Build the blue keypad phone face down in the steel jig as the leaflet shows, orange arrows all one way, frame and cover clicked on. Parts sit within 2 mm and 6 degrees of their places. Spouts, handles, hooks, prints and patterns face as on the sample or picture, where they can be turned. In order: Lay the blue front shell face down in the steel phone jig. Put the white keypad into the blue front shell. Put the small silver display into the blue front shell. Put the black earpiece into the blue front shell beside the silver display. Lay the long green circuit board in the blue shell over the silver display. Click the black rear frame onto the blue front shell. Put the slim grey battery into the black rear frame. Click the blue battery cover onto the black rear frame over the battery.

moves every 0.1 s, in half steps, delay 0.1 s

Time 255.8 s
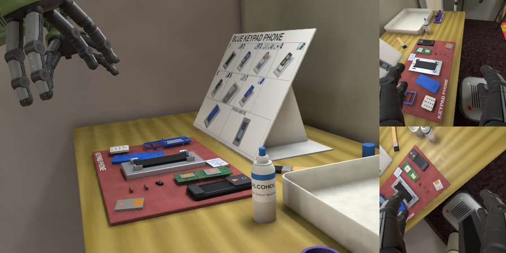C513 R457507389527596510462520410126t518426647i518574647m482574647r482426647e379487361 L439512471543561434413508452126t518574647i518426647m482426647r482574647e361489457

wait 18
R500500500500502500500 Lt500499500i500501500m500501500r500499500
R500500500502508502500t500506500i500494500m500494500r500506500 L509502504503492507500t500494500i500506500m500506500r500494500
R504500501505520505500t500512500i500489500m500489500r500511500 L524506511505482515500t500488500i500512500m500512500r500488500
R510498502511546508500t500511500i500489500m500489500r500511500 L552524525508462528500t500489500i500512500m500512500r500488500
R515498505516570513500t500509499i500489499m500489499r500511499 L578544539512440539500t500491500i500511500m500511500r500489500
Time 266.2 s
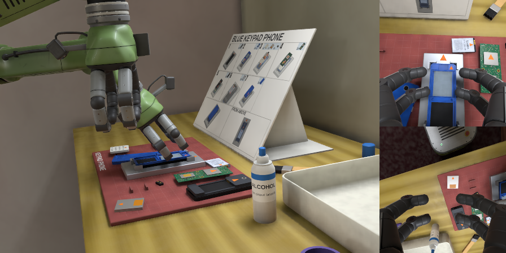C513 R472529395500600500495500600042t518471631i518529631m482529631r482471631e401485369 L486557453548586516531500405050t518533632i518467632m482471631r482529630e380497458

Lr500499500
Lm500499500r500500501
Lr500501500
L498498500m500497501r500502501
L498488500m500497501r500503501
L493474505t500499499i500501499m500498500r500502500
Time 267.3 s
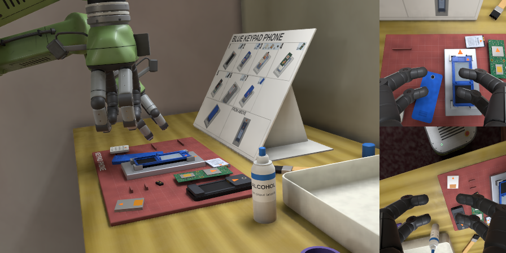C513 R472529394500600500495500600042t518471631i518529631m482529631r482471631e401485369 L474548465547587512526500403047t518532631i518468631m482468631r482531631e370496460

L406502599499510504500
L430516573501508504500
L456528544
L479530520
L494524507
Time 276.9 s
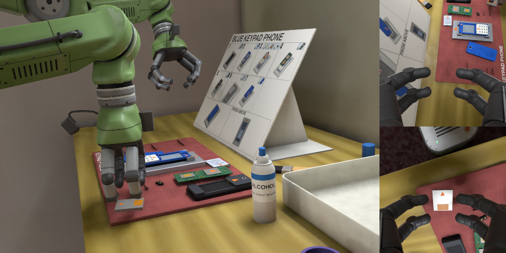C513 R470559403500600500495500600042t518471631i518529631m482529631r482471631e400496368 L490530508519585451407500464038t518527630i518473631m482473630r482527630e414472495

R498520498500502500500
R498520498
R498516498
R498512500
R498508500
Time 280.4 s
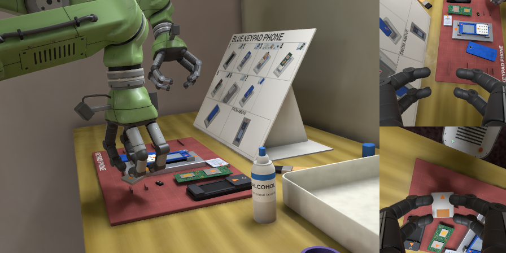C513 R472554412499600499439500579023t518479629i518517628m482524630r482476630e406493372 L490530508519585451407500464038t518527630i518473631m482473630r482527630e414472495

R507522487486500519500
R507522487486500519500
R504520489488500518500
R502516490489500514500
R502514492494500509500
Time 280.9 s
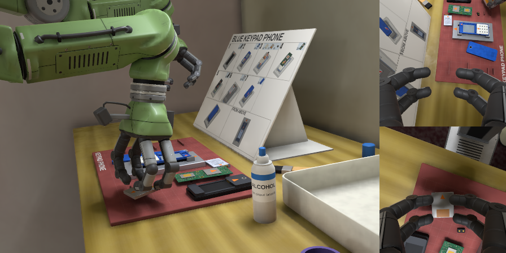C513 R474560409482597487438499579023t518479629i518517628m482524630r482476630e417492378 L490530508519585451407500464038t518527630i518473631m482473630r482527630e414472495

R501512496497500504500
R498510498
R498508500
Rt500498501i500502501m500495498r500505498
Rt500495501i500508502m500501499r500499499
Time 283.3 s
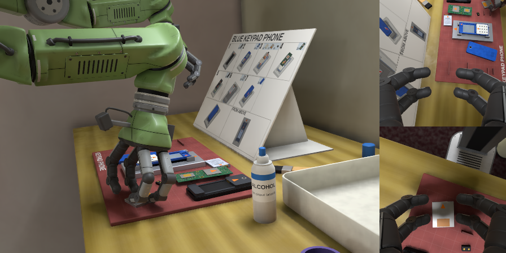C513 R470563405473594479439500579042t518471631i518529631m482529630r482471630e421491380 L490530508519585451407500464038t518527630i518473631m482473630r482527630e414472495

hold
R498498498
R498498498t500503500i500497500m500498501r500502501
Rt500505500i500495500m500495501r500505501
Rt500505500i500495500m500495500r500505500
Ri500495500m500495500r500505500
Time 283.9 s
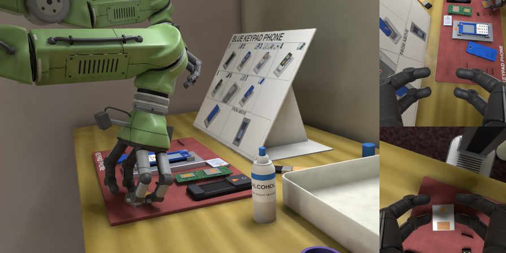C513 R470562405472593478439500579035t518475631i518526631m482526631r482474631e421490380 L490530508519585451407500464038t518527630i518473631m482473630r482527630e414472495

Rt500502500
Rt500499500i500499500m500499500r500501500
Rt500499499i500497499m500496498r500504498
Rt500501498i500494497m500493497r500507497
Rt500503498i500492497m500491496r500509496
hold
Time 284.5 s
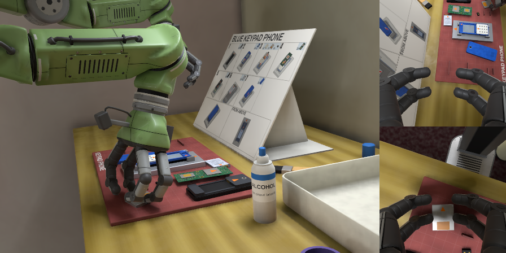C513 R470562405472593478439500579028t518476630i518520630m482524631r482476631e421490380 L490530508519585451407500464038t518527630i518473631m482473630r482527630e414472495

Ri500497499
Rt500499502i500506503m500498500r500502500
Rt500499502i500507503m500497500
Rr500503499
R498492498m500497499
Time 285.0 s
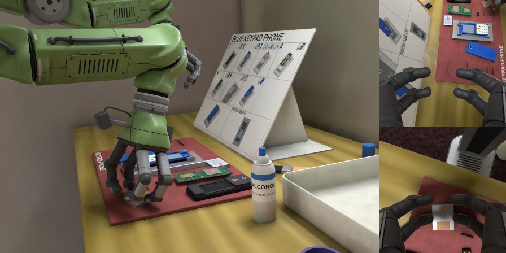C513 R470562405472593478439500579025t518478630i518519630m482524631r482476631e421490380 L490530508519585451407500464038t518527630i518473631m482473630r482527630e414472495

R498482500m500496499r500504499
R500462502500496500500
R500448508500486500500m500496498r500505499
R507454524500460500500m500495498r500505498
R512468541500434502500
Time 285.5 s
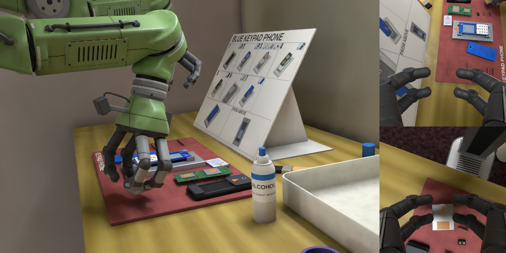C513 R470555406473594477435500576028t518478631i518522631m482524632r482476632e421487381 L490530508519585451407500464038t518527630i518473631m482473630r482527630e414472495

R517484555500412502500r500506498
R520494561500400500500m500494497r500506497
R520498561500398498500
R520498561502396498500r500507497
R518498559502396500500m500493497
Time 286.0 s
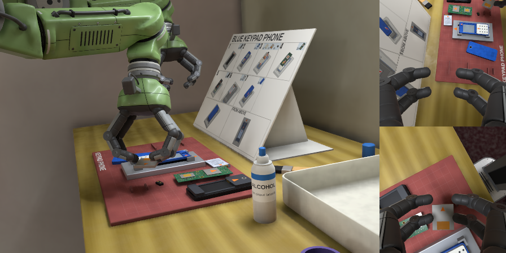C513 R476551420498593464400500506028t518478631i518522631m482524631r482476631e422483389 L490530508519585451407500464038t518527630i518473631m482473630r482527630e414472495

R520498559502396500500e484498507
R521500557502396498500m500492497r500508497e484500499
R521500557502396498500m500492496r500508496e483504492
R521500557502396498500r500509496e486508489
R523498558502396498500m500491496e492506488
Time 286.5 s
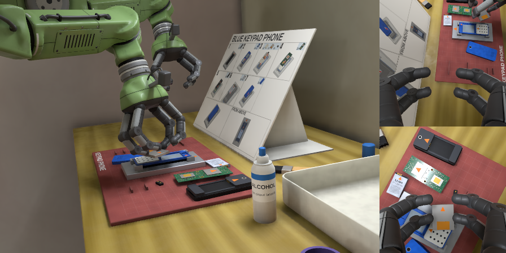C513 R482551437528593478439499421028t518478631i518522631m482524631r482476631e418483390 L490530508519585451407500464038t518527630i518473631m482473630r482527630e414472495

R523500554502398500500e498504489
R524498550504406501500r500510496e506502493
R517500536504430499500m500490496e507500495
R512504521502454498500r500510495
R504510509502478500500r500511495
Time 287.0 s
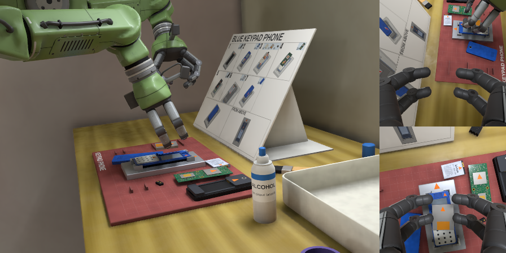C513 R488551452535593507520500402028t518478631i518522631m482524631r482476631e417484388 L490530508519585451407500464038t518527630i518473631m482473630r482527630e414472495

R502512502m500489495
hold
R499502496
Rm500488495r500512494
hold
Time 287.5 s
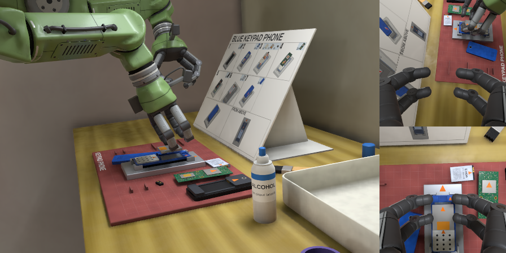C513 R489553454534593511530500405028t518478631i518522631m482524631r482476631e418484389 L490530508519585451407500464038t518527630i518473631m482473630r482527630e414472495

Rm500487494
Rr500513494
R498500498
R498506498m500486494
R500512500500500498500r500514493
R500514500
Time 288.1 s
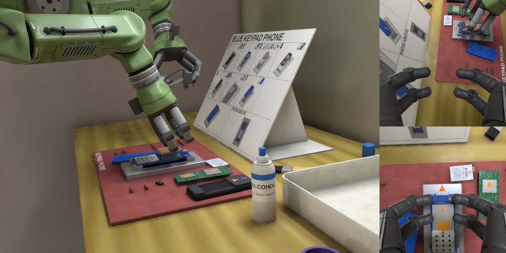C513 R489554454534593511530500405028t518478631i518522631m482524631r482476631e418485389 L490530508519585451407500464038t518527630i518473631m482473630r482527630e414472495

R500512500m500485493
R498508498r500515493
R498506498t500497500i500504500m500488494r500512493
Rt500493500i500507500m500492494r500507494
Rm500493494r500506494
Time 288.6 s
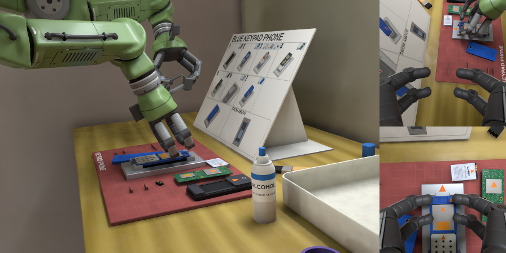C513 R489557454535593511530500405031t518476631i518523631m482524631r482476631e418485389 L490530508519585451407500464038t518527630i518473631m482473630r482527630e414472495

Rm500494495r500506495
Rm500495496r500505496
Rm500496497
Rm500497498r500504498
Rr500503499
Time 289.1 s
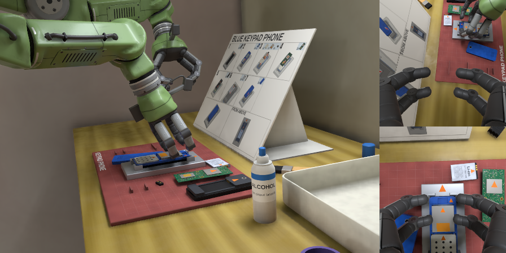C513 R489557454535593511530500405042t518471631i518529631m482525628r482476628e418486389 L490530508519585451407500464038t518527630i518473631m482473630r482527630e414472495

Rm500498499r500502500
Rm500499500r500501500
Rr500500501
Rm500501501r500499501
hold
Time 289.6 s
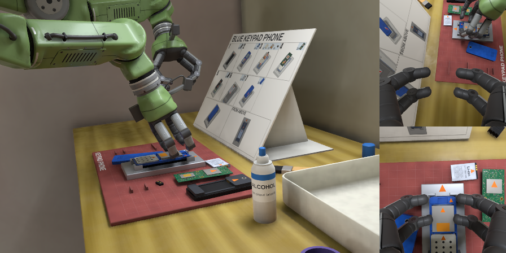C513 R489557454535593511530500405042t518471631i518529631m482524628r482475628e418486389 L490530508519585451407500464038t518527630i518473631m482473630r482527630e414472495

Rm500503502r500497502
R498496498m500504502r500496502
R498488498
R498478491502496498500t500505500i500497500m500498501r500503501
R492460468503488496500t500507500i500495500m500495500r500505500
R485452436503478495500i500495500r500505500
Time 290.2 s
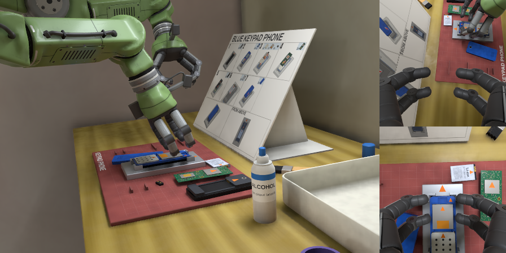C513 R489555453535593512531501405041t518472631i518528631m482528631r482472631e417485388 L490530508519585451407500464038t518527630i518473631m482473630r482527630e414472495

R477464403506466489500i500495500m500495500r500505500
R473484386507462487500i500495500m500495500r500505500
R478502410504470489500t500501500i500496500
R487512446502480490500t500502500i500497500
R495520476t500499499r500502499
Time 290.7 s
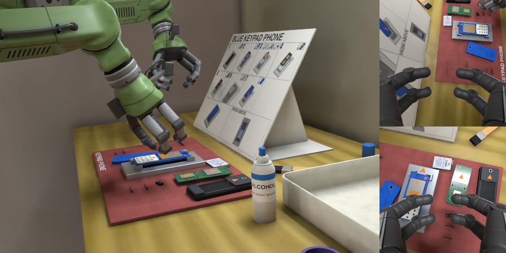C513 R484548432538589526555501417027t518478631i518521631m482520631r482480631e400485368 L490529508519585451407500464038t518527630i518473631m482473630r482527630e414472495

R499522494t500502499i500495498m500495498r500505498
R500514500t500499500i500499500m500499500r500501500
Rt500503500i500497499m500497499r500503499
Rt500502501i500502501m500502501r500498501
hold
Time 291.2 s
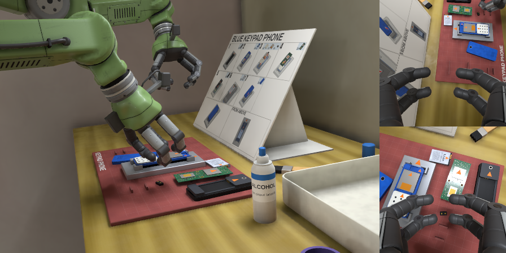C513 R484552429538588528558500419022t518479630i518517630m482517630r482483630e398486366 L490530508519585451407500464038t518527630i518473631m482473630r482527630e414472495

hold
hold
R500514500r500499500
R500526500
R500528500
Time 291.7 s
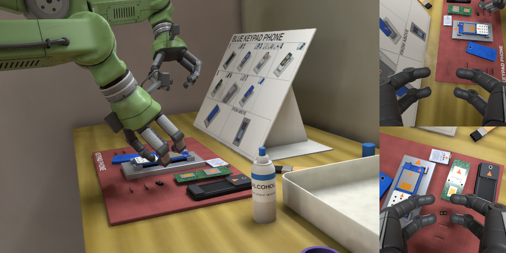C513 R484553429538588528558500419022t518481631i518519631m482519631r482481631e398486366 L490530508519585451407500464038t518527630i518473631m482473630r482527630e414472495

R500528500
R500524500
R498520498
R498514498
R498512498
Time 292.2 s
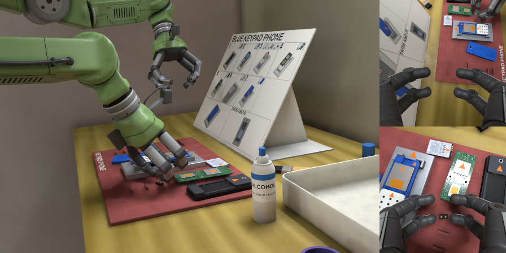C513 R484560429539588528558500419022t518481631i518519631m482519631r482481631e399488367 L490530508519585451407500464038t518527630i518473631m482473630r482527630e414472495

hold
hold
Rt500503499i500497500m500497500r500503500
Rt500505499i500495500m500495500r500505500
Rt500505500i500495500
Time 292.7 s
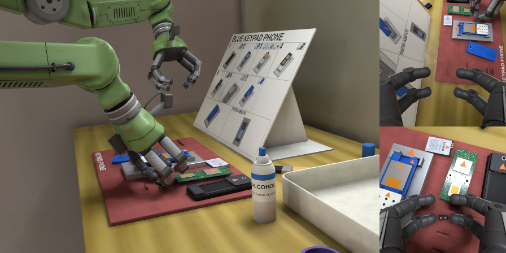C513 R484562429539588528558500419019t518482631i518518631m482518631r482482631e399489367 L490530508519585451407500464038t518527630i518473631m482473630r482527630e414472495

R498500500t500504500i500495500m500495500r500505500
Rt500503500i500496500m500496500r500505500
Rt500503500i500497500
Rt500499499i500498498m500497498r500502498
Rt500500498i500496497m500494496r500505496
Rt500501497i500495496m500492495r500507495
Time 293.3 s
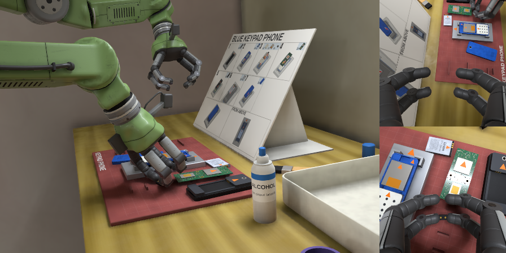C513 R484562429539588528558500419007t518488630i518511630m482514631r482487631e399489367 L490530508519585451407500464038t518527630i518473631m482473630r482527630e414472495

Rt500503498i500495497r500508495
Rt500502499
Ri500498500
hold
R498496498
R498490498
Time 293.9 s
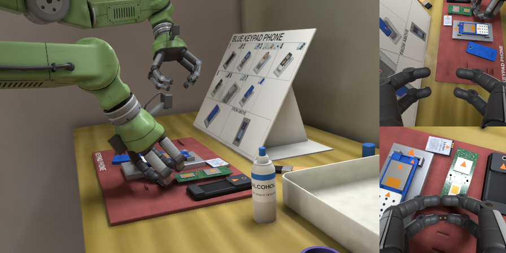C513 R484562429539588528558500419000t518490628i518506627m482513631r482486630e399489367 L490530508519585451407500464038t518527630i518473631m482473630r482527630e414472495

R500482500
R501464504500502500500
R505448515500504500500
R519454545500514500500
R533470576500526500500
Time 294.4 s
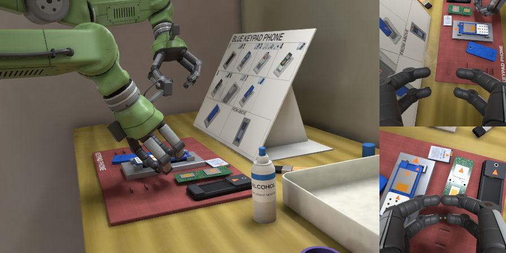C513 R485555431539588527557500418000t518490628i518505627m482513631r482486630e399487368 L490530508519585451407500464038t518527630i518473631m482473630r482527630e414472495

R543484597500534500500
R544492601500534500500
R533498578500526500500
R518502549500516500500
R506508522502508500500
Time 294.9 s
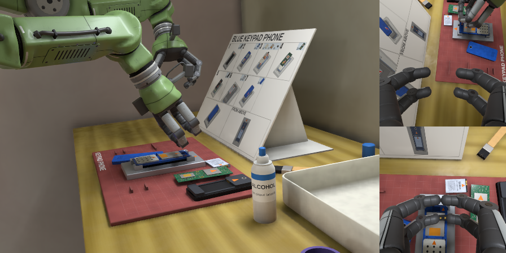C513 R495551453545588515534500406000t518490628i518505627m482513631r482486630e416486386 L490530508519585451407500464038t518527630i518473631m482473630r482527630e414472495

R499510504
R497508495
R499502496500500498500
hold
hold
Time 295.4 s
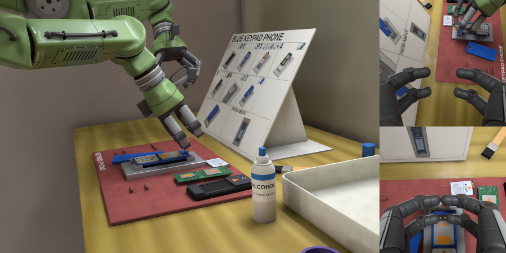C513 R496553456545588514530500405000t518490628i518505627m482513631r482486630e418486389 L490529508519585451407500464038t518527630i518473631m482473630r482527630e414472495

hold
hold
R500508498
R500518498502502500500
R499518496
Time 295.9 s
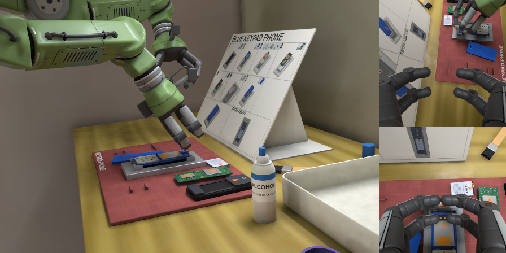C513 R497554456546588514530500405000t518490628i518505627m482513631r482486630e418487389 L490530508519585451407500464038t518527630i518473631m482473630r482527630e414472495

R500512498r500508496
Rt500498501i500503501m500495497r500505497
R498502498t500494502i500509503m500501499r500499499
Rt500491502i500513503m500505500r500495500
Rt500493502i500511503m500506501r500494501
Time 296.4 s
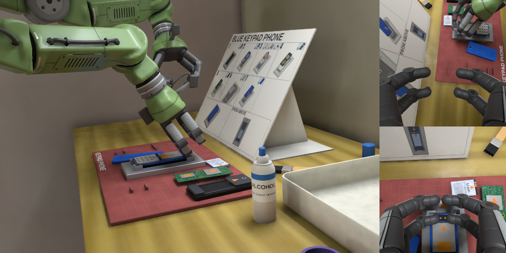C513 R497557456546588514529501404004t518488629i518508628m482513630r482486630e419487389 L490530508519585451407500464038t518527630i518473631m482473630r482527630e414472495

Rm500507501r500494501
Rm500506502r500495502
Rm500505501r500496501
Rm500504502
hold
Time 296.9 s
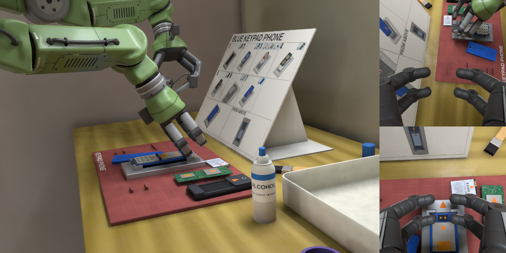C513 R497557456545588514529501404022t518481631i518519631m482520630r482481630e419487389 L490530508519585451407500464038t518527630i518473631m482473630r482527630e414472495

Rr500498502
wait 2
R499490496
R502478490t500497500i500504500m500505502r500495501
R513460466500502498500t500491501i500509500m500508500r500492500
R524450435t500488501i500512500m500510499r500490499
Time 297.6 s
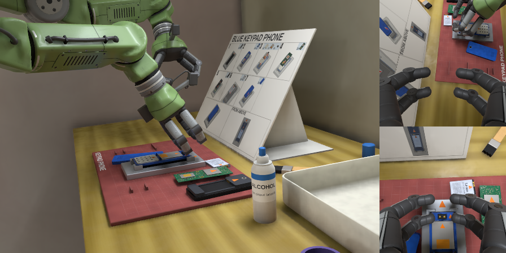C513 R497555455545588514529501404023t518480631i518519631m482522632r482478632e418487389 L490530508519585451407500464038t518527630i518473631m482473630r482527630e414472495

R534464407500504498500m500507499
R538488396501506496500r500496499
R531516419
R518534455498502498500t500500499e500502490 Le504500501
R508534481
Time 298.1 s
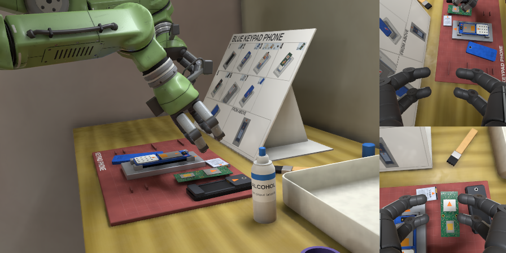C513 R505549434548587514526501403047t518468632i518531631m482531631r482469631e414487379 L490529508519585451407500464038t518527630i518473631m482473630r482527630e414472495

R501524494
R498512500
hold
hold
hold
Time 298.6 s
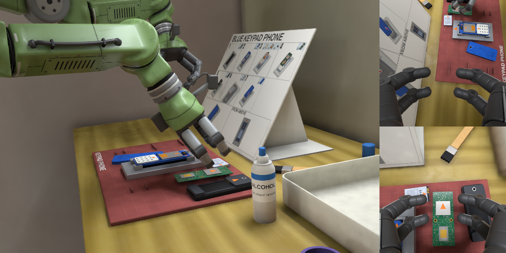C513 R506555432548587513526500403047t518469631i518531631m482532631r482469631e415488379 L490530508519585451407500464038t518527630i518473631m482473630r482527630e414472495

hold
R498510500
R498520500500502500500
R498522500
R500516498
